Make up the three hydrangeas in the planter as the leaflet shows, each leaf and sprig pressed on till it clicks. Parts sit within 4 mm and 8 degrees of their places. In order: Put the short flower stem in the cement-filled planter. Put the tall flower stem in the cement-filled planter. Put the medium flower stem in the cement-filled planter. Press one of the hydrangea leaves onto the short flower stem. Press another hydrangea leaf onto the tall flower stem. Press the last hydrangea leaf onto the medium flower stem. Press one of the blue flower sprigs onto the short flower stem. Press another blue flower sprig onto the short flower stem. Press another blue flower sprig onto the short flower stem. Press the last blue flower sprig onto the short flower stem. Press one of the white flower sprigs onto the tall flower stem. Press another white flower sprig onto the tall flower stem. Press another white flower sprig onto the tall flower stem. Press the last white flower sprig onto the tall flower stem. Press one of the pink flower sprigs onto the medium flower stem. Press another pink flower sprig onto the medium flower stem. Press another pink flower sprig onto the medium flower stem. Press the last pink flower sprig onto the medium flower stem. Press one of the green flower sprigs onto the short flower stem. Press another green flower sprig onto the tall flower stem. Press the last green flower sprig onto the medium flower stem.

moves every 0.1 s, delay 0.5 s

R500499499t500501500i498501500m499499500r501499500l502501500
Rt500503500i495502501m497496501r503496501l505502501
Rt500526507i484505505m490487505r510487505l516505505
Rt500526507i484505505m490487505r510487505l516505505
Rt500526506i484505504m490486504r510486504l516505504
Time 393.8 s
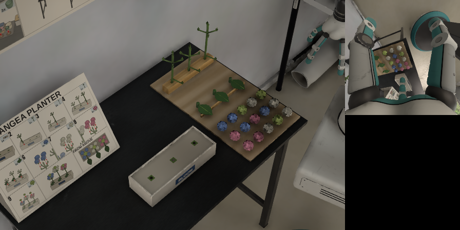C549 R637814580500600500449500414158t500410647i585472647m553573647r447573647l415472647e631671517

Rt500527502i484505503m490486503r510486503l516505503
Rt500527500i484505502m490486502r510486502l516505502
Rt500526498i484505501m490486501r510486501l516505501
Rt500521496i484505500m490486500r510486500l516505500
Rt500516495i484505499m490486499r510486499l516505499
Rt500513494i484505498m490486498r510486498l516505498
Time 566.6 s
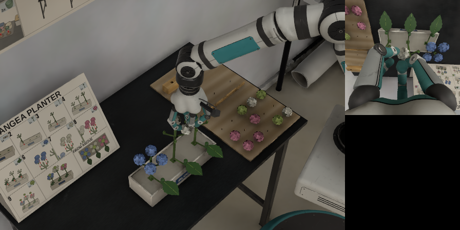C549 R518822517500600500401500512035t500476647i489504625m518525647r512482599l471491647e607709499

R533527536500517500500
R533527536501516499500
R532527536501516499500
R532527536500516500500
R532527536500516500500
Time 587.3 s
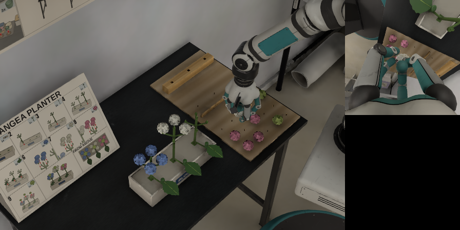C549 R557841538500600501473499596033t500476647i489505625m515523647r512482598l476492647e619705504

R460476472499492500500
R460475473499492501500
R461475472500492501500
R462477473500492500500
R466485476499493500500
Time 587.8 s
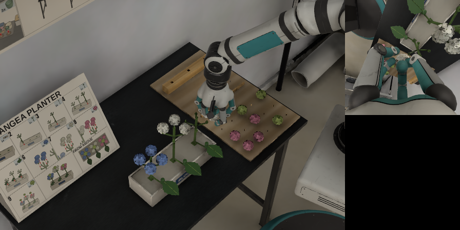C549 R535828524500600501459499591033t500476647i489505625m515523647r512482598l476492647e615706499

R473495481499494501500
R484509488500496501500
R493518494
R498514499
hold
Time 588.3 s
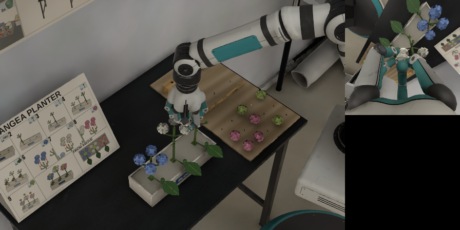C549 R513816509501600501446499584033t500476647i489505625m515523647r512482598l476492647e606709496

hold
hold
R501499500
hold
R501503501499501500500
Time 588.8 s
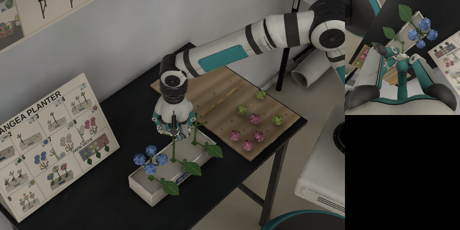C549 R506821505500600501442499582033t500476647i489505625m515523647r512482598l476492647e597713495

R501511504499502500500
R502517505499502500500
R502518503
R501515501
R502511500
R502506500
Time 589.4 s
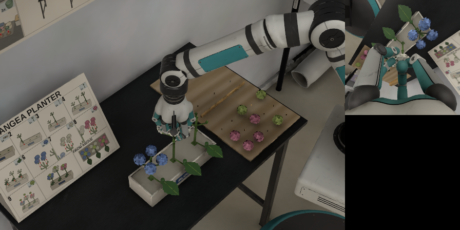C549 R506822505500600500443500582033t500476647i489505625m515523647r512482598l476492647e597713496

hold
hold
hold
hold
hold
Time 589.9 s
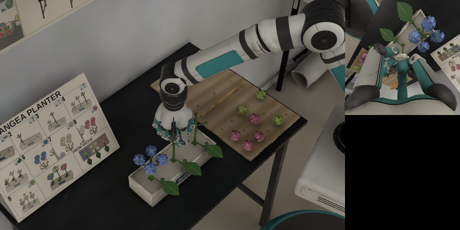C549 R506831506500600500444500583033t500476647i489505625m515523647r512482598l476492647e593715497

R502499501
hold
R502498501
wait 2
R500501499
R499503497
R500504497
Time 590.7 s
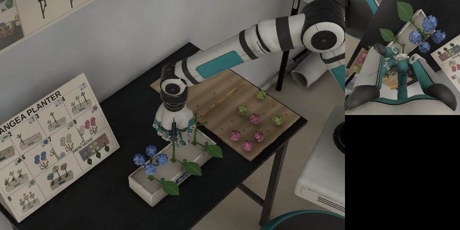C549 R507831506500600500444500583033t500476647i489505625m515523647r512482598l476492647e594715497

R501504499
R502507501
R502509501
R502509501l504503499
hold
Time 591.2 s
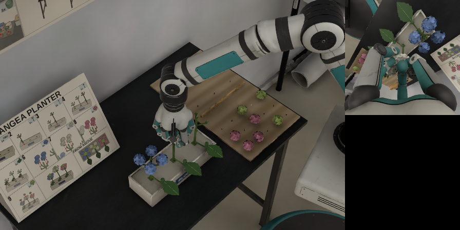C549 R506831505500600500444500583033t500476647i489505625m515523647r512482598l476492647e593715496

R502504501
R502501501
R502499501
R502497501
hold
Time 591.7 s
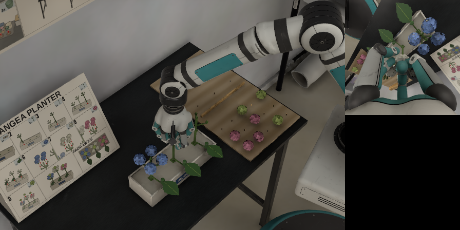C549 R506832505500600500444500583033t500476647i488505622m515522647r512482598l476491647e592716496

R502498500
hold
hold
Rm502502500l497499500
Rm502503500
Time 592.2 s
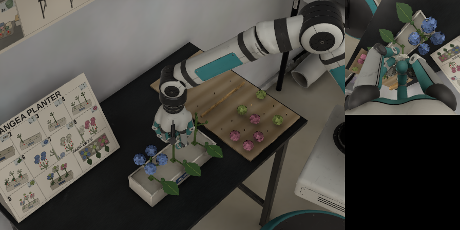C549 R506832505500600500444500583033t500476647i489505624m515522647r512482598l476491647e593716496

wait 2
Rm501500500l499500500
hold
Rm500499499l499500499
Rm500500499l499500499
hold
Rl499500500
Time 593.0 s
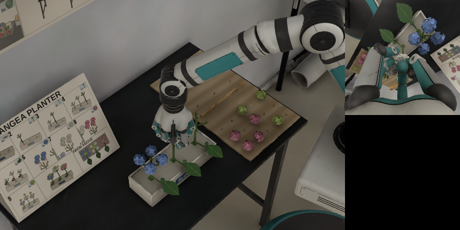C549 R506832505500600500444500583035t500476647i489505624m517524647r512482598l472490647e593716496

Rl499500500
hold
R501497500
R502487501
R503476501
R510470501
R517472500500499500500
R525485501500493500500
R530500501500487500500
R538514502500485500500
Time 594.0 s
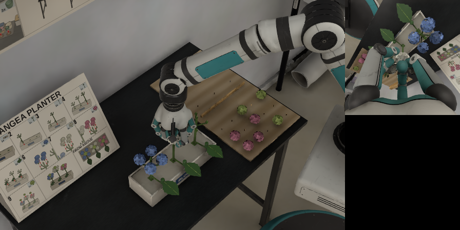C549 R506828505500600500444500583035t500476647i489505625m518525646r512482598l471490647e594715496

R544523504500485500500
R545528509500485500500
R541529515500485499500
R535530522500484499500
R531530526500483500500
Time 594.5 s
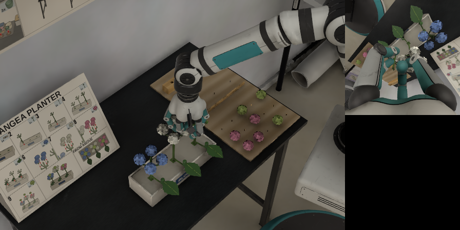C549 R520822505500600500432500574035t500476647i489505625m518525646r512482598l471490647e608708495

R527531531500483500500
R525532535500484500500
R524532536501484500500
R524531536501484500500
R523531536501484500500
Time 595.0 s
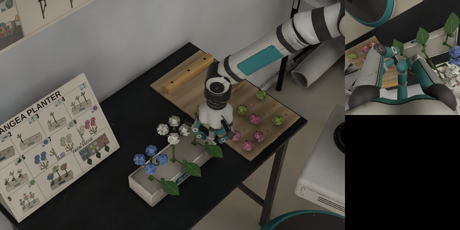C549 R538837512500600499415500553035t500476647i489505625m518525646r512482598l471490647e613706497

R523532537500485500500
R523531536500485500500
R522530533501486500500
R515525523501490500500
R508520512501495500500
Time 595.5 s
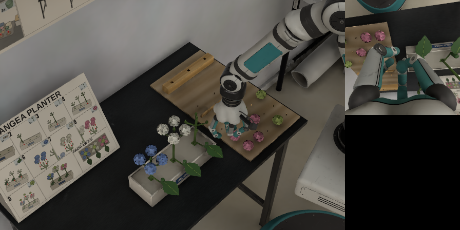C549 R552854530500600499403500526035t500476647i489505625m518525646r512482598l471490647e608709505

R504511505501498500500
hold
hold
hold
hold
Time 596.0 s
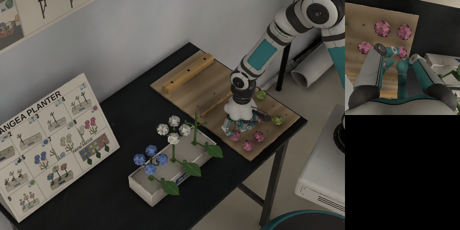C549 R562870546500600499400500503035t500476647i489505625m518525646r512482598l471490647e600716519

hold
R500500500
hold
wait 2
R500507499500500501500
R500516499
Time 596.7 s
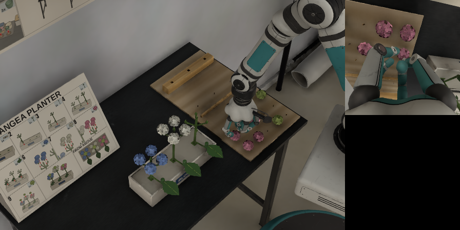C549 R562872547500600500400500502035t500476647i489505625m518525646r512482598l471490647e599718521

R500518500
R501515500
R502509500
hold
R501499500
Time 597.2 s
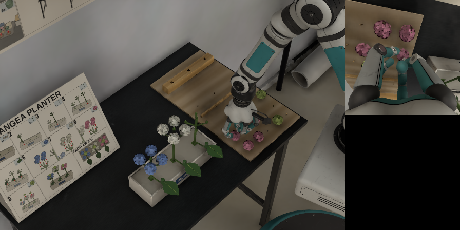C549 R562874546500600500400500502035t500476647i489505625m518525646r512482598l471490647e598719521

hold
Rm498497501l503501501
hold
Rm498497500
Rl504502499
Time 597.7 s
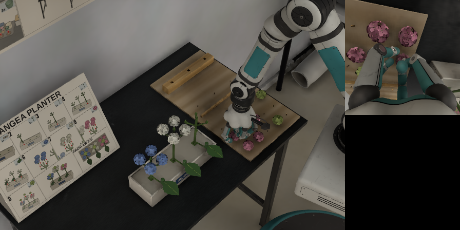C549 R562880546500600500400500502035t500476647i489505625m518525646r512482598l471490647e593723524

hold
Rm499499499l505502498
Rm499498499l505502498
Rm498497498l505502498
Rm497496498
Rm496495498l505503499
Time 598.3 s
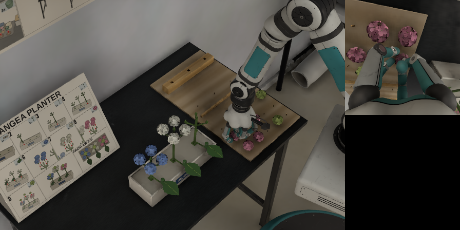C549 R562880546500600500400500502033t500476647i489505625m516522647r512482598l474491648e593723524

Rm496496498l504503499
hold
hold
R501487500
R501474500
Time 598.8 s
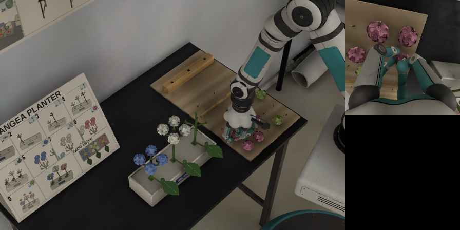C549 R562880546500600500400500502033t500476647i489505625m517522647r512482598l476492647e593723524

R500460499
R497451498
R492448495
R488451492500499500500
R486461491500493500500
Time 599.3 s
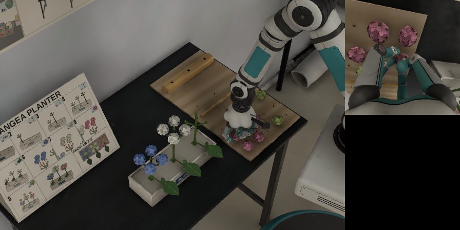C549 R562878546500600500400500502033t500476647i489505625m516521647r512482598l476492647e594722523

R487472491500487500500
R487480492500483499500
R487483493500482500500
R487485492499481500500
R486485491499481500500
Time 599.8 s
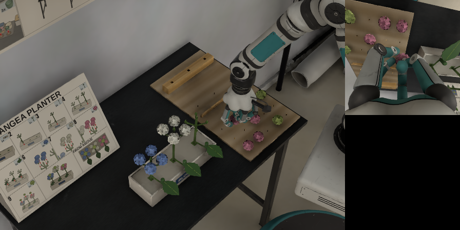C549 R558854544499600500400499501033t500476647i489505625m516521647r512482598l476492647e610710511

R483485489500481500500
R482486489500481500500
R481486488500481500500
R480486488500482500500
R480486487500482500500
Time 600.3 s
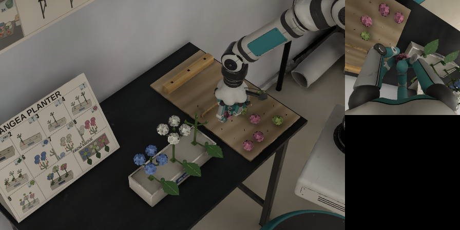C549 R551842540500600500404500472033t500476647i489505625m516521647r512482598l476492647e614707505

R481486487499481500500
R481486488499481501500
R481487488500481501500
R483488489500483500500
R486490491500485500500
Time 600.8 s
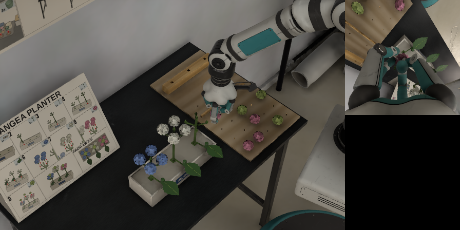C549 R540835534500600501420501441033t500476647i489505625m516521647r512482598l476492647e612707503

R490496494500490500500
R494501497500495501500
R499502499
hold
hold
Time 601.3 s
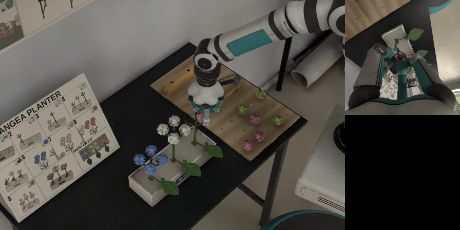C549 R529828527500600500444500417033t500476647i489505625m516521647r512482598l476492647e609708501

hold
R501500500
hold
R501503501
R502511502499500499500
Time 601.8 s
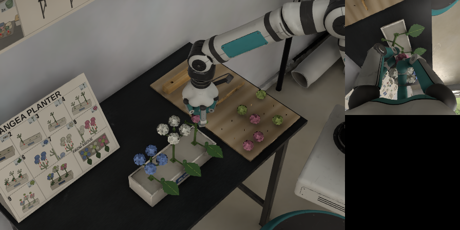C549 R526828525500600501453500412033t500476647i489505625m516521647r512482598l476492647e608709501

R502517502
R501519501
R501515500
R502511500
R502506500
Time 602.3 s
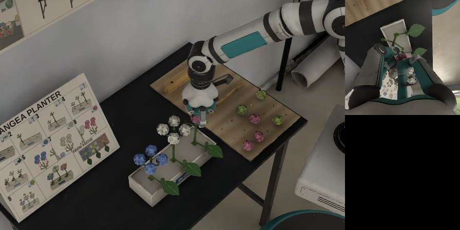C549 R526830525500600500453500412033t500476647i489505625m516521647r512482598l476492647e606709502

hold
R501499501
hold
hold
hold
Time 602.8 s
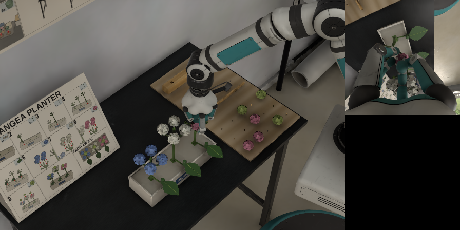C549 R526838526501600500453500412033t500476647i489505625m516521647r512482598l476492647e602711503

R500501499
R498502499
R499503499
R501505500
R502507500
R502509500
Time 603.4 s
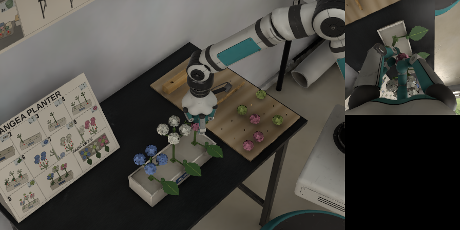C549 R526838525501600500453500412033t500476647i489505625m516521647r512482598l476492647e601712503

R502509500l501501499
hold
R502504501i500500501l502501499
R502501501
R502498501m498498499
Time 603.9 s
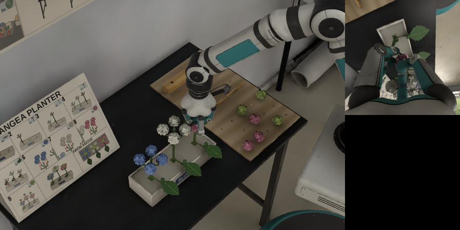C549 R525840525500600500453500412033t500476647i489505623m516521646r512482598l476492647e600712503

R502497501
R502497501
hold
hold
hold
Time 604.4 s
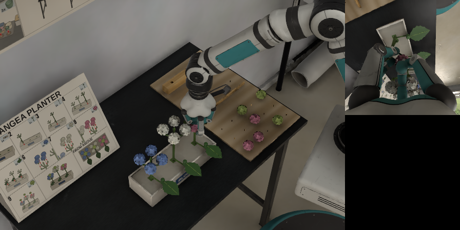C549 R525840525500600500453500412033t500476647i488505622m516521646r512482597l475492647e600712503

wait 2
R502499500m498498499
Rm498499499l502501499
hold
Rm499499500
hold
Rm502502500l497499500
hold
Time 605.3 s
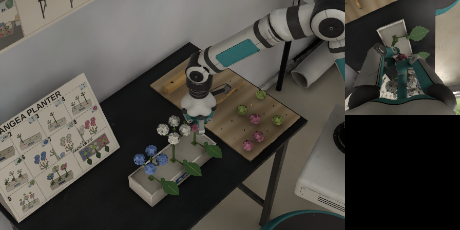C549 R525839525501600500453500412033t500476647i489505623m516522646r512482598l475491647e601712503

Rm501503500
Rm501502500
Rm500501500l499500500
hold
hold
hold
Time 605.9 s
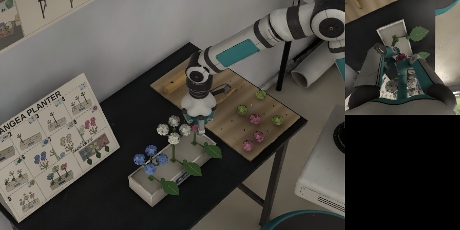C549 R525839525501600500453500412034t500476647i489505624m518523647r513482598l473491647e601712503

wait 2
R502487500
R503475501
R508470503
R516475507
R526492511
R534511514500501500500
R539525516
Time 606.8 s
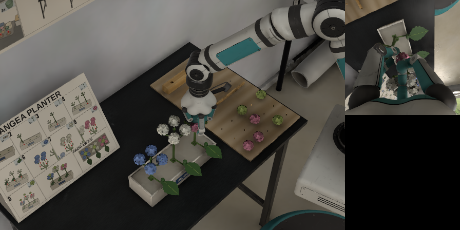C549 R525836525501600500453500412036t500476647i489505624m518525647r513482598l472491647e602711503

R540530516500501500500
R541532516
R541532516501501500500
R541532516
R541532516500501500500
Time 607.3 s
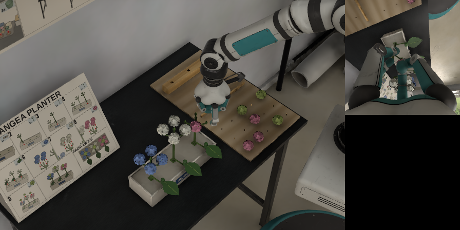C549 R539834531500600500452500412036t500476647i489505624m518525647r513482598l472491647e613707502

R541532517
R540532517501501500500
R540531516501501500500
R538530514
R528527511500501499500
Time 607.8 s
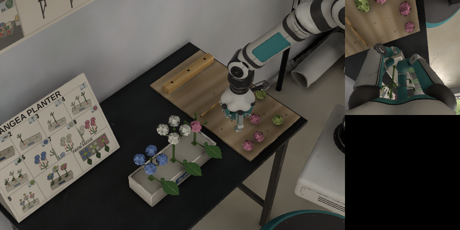C549 R559850538500600500451500413036t500476647i489505624m518525647r513482598l472491647e614707506

R517523506
R508513503
R503504501501500500500
R501499500
hold
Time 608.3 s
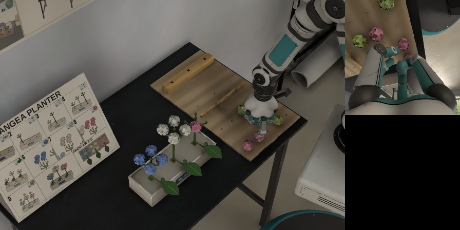C549 R579867546500600499450499414036t500476647i489505624m518525647r513482598l472491647e611711517

R500500500
R500508500
R501516499
R501518499
R501515500501501501500
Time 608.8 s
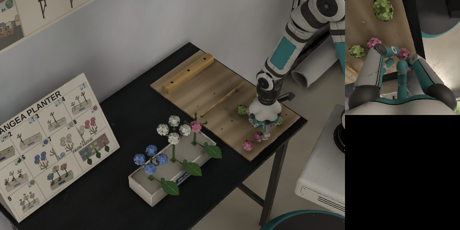C549 R582872547501600500449500414036t500476647i489505624m518525647r513482598l472491647e608714522

R501509500
hold
hold
hold
Rm498497500l504501500
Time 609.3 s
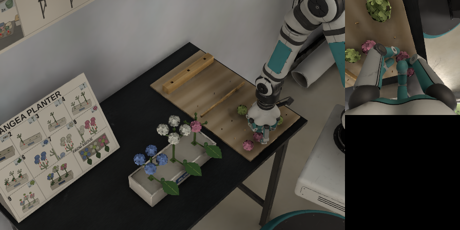C549 R582878547501600500449500414036t500476647i489505624m518525647r513482598l472491647e604718526

hold
Rm498497500
Rl503501499
Rm498498500l504502499
Rm497497499l505503498
Rm496496499
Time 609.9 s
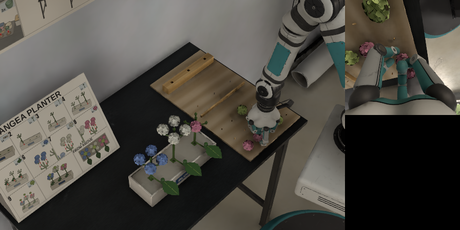C549 R582880547500600501448500414035t500476647i489505624m517524647r513482598l473491647e602719527

Rm495496498l505504498
hold
hold
R501488500
R499476500
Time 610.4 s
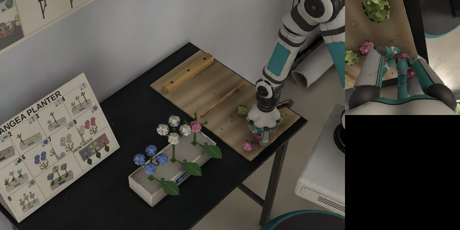C549 R582880547500600501448500414034t500476647i489505624m517522647r513482598l476492647e602719527

R490467497
R478465495
R468465493
R463466492
R460467492499499500500
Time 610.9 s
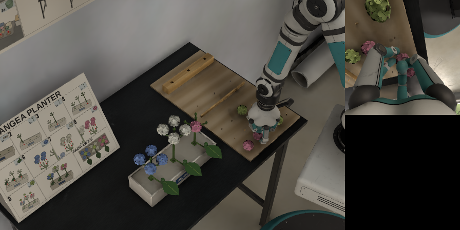C549 R582877547500600501448500414033t500476647i489505624m516522647r513482598l476492647e603718526

R460467492
R460467492
R461466492
R461467492
R461467492
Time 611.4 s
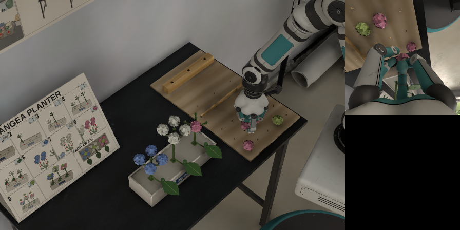C549 R565857544500600501449501414033t500476647i489505624m516522647r513482598l476492647e611709511

R461467492
R460467491
R461467491
R462469492
R467478494
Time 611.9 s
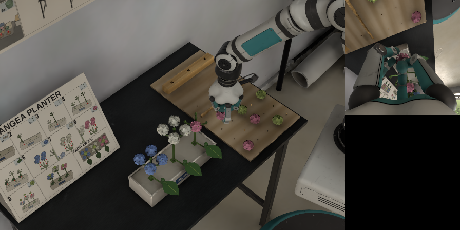C549 R545841540500600501449501414033t500476647i489505624m516522647r513482598l476492647e611708506

R474491495
R484506497
R493516498
R499513499
hold
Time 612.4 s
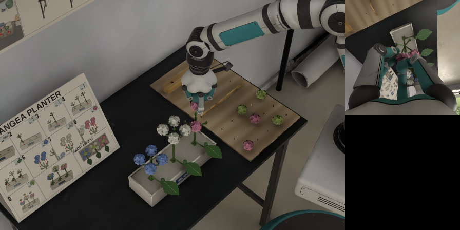C549 R522823535500600500449501414033t500476647i489505624m516522647r513482598l476492647e605710504

hold
hold
R501507501500502500500
R502516501500504500500
R502519501
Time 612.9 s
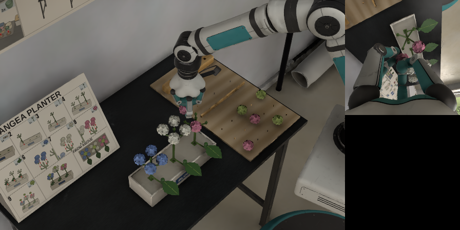C549 R517828534500600500449500414033t500476647i489505624m516522647r513482598l476492647e600713505

R502517501
R501512500
R501508500
R501504500
hold
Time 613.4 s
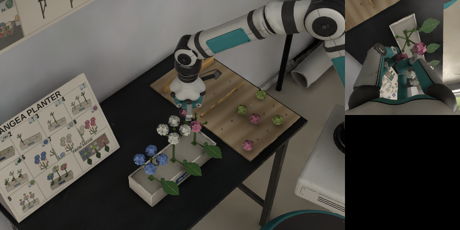C549 R517833534500600500446500416033t500476647i489505624m516522647r513482598l476492647e598714506

hold
hold
R499500501
R497503502
R498504502
